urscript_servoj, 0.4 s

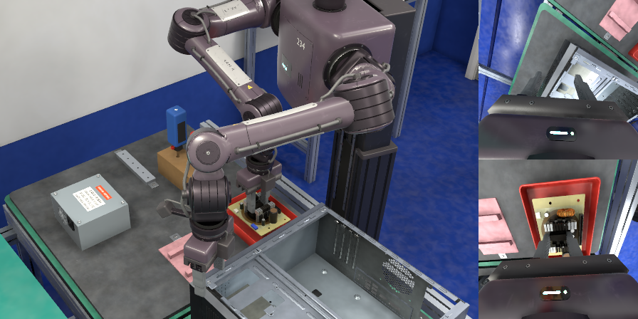R joints 94 -13 -110 101 -69 -1 98, 272 118 75, 0 0 -100, -96 -28 0, 33. L joints 132 50 -145 76 -77 29 59, 525 455 250, 0 0 -100, -74 -67 0, 66. Torso joints 751. Base. Camera 810 1258 1183, -31 -73 -61, -93 38 2
servoj([1.6367, -0.2354, -1.9190, 1.7624, -1.1991, -0.0106, 1.7020]) # right
rq_move(179) # right
servoj([2.3077, 0.8803, -2.5264, 1.3337, -1.3403, 0.5014, 1.0251]) # left
rq_move(102) # left
set_torso([0.751])
set_base([0.000, 0.000, 0.0000])

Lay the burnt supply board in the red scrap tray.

servoj([1.5821, -0.2553, -1.9813, 1.7135, -1.1561, -0.0509, 1.6652]) # right
rq_move(216) # right
servoj([2.3083, 0.8809, -2.5263, 1.3349, -1.3404, 0.5008, 1.0256]) # left
set_base([0.000, 0.000, 0.0002])
